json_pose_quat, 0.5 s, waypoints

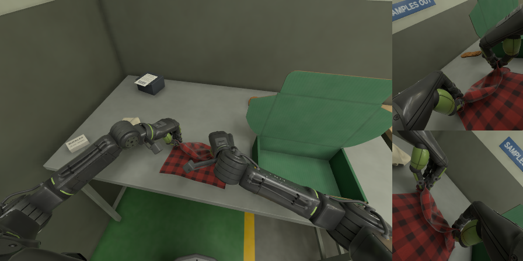R 489 28 84, 35 -1 -94, 90 30 33, 0, tips 13 34 123, 19 46 124, 5 46 125, -12 47 122, -28 90 109. L 505 171 85, 23 -28 -93, -86 39 -33, 0, tips 15 -35 124, 20 -48 125, 4 -45 125, -13 -46 122, -28 -49 109. Base. Head 12 47. Camera 101 18 596, 67 14 -73, 21 -98 0
{"right": {"position": [0.489, 0.028, 0.084], "rotation": [0.144, 0.584, 0.792, 0.101], "gripper": 0.000, "thumb": [0.013, 0.034, 0.123], "index": [0.019, 0.046, 0.124], "middle": [0.005, 0.046, 0.125], "ring": [-0.012, 0.047, 0.122], "little": [-0.028, 0.090, 0.109]}, "left": {"position": [0.505, 0.171, 0.085], "rotation": [0.021, -0.519, 0.835, -0.184], "gripper": 0.000, "thumb": [0.015, -0.035, 0.124], "index": [0.020, -0.048, 0.125], "middle": [0.004, -0.045, 0.125], "ring": [-0.013, -0.046, 0.122], "little": [-0.028, -0.049, 0.109]}, "base": [0.000, 0.000, 0.000], "head": [0.209, 0.816]}

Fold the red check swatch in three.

{"right": {"position": [0.430, 0.029, 0.046], "rotation": [0.186, 0.573, 0.782, 0.158], "thumb": [0.016, 0.042, 0.121], "index": [0.020, 0.039, 0.121], "middle": [0.004, 0.043, 0.123], "little": [-0.027, 0.090, 0.109]}, "left": {"position": [0.448, 0.179, 0.045], "rotation": [0.060, -0.515, 0.819, -0.246], "thumb": [0.016, -0.044, 0.121], "index": [0.020, -0.040, 0.122], "middle": [0.005, -0.043, 0.124], "ring": [-0.013, -0.047, 0.122]}}
